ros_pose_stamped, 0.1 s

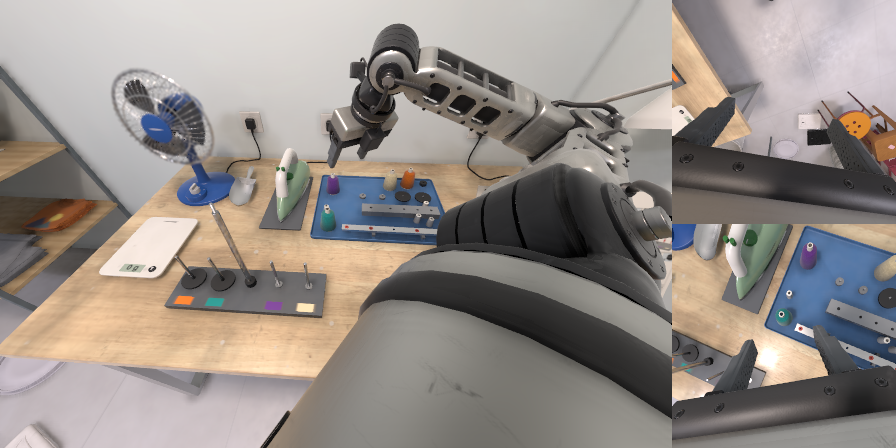R 354 -426 280, 45 -16 -88, -35 -94 -1, 67. L 400 366 396, 0 0 -100, 0 100 0, 110. Base. Head -51 45. Camera 91 -63 521, 44 -55 -71, -78 -63 0
right_pose: {position: {x: 0.3535, y: -0.4259, z: 0.2799}, orientation: {x: 0.954, y: -0.174, z: 0.241, w: 0.041}}
right_gripper: {position: 0.0673}
left_pose: {position: {x: 0.3999, y: 0.3665, z: 0.3960}, orientation: {x: 0.000, y: -1.000, z: 0.001, w: 0.000}}
left_gripper: {position: 0.1100}
base: {forward: 0.0000, left: 0.0000, turn_left: 0.000}
head: {pan: -0.889, tilt: 0.787}

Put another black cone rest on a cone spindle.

right_pose: {position: {x: 0.3445, y: -0.4797, z: 0.2769}, orientation: {x: 0.958, y: -0.160, z: 0.233, w: 0.041}}
left_pose: {position: {x: 0.4000, y: 0.3664, z: 0.3960}, orientation: {x: 0.000, y: -1.000, z: 0.000, w: 0.000}}
